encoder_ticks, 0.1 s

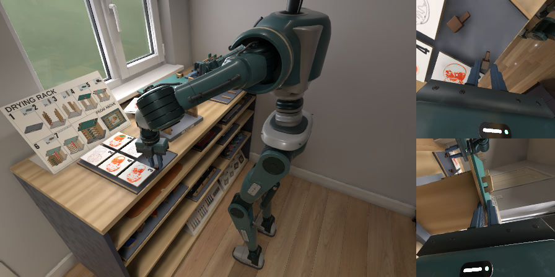R joints 62 46 -91 90 7 39 146, 482 -38 213, 14 99 0, 0 0 100, 8. L joints 81 72 -117 106 -103 57 -32, 364 380 33, -1 0 -100, -94 -35 1, 24. Torso joints 480. Base. Camera -155 846 654, 41 -69 -60, -87 -50 -2
2755,2569,1008,3069,2132,2494,3707,8,2969,2872,717,3250,871,2698,1684,24,480,0,0,2048

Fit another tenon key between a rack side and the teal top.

2758,2570,1006,3070,2131,2492,3710,0,2956,2864,714,3240,865,2683,1687,24,480,0,0,2048
